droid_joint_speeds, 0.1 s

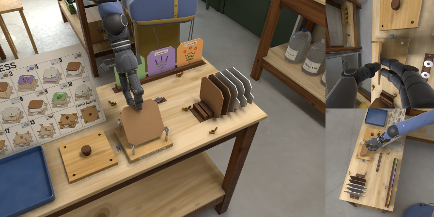R joints 118 46 -117 105 -54 -6 -47, 912 -256 1006, 53 14 -84, -81 -22 -54, 0, tips 0 -10 176, 15 11 177, -15 11 177. Torso joints 603. Base. Camera 1572 -300 1626, -70 14 -70, 20 98 0

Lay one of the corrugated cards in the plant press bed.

[-0.06, -0.04, 0.00, -0.09, 0.04, 0.00, -0.05, 1.00, 0.000, 0.000, 0.000, 0.000, 0.000, 0.000, 0.000, 0.000, 0.000, 0.000, 0.000, 0.000, 0.00]
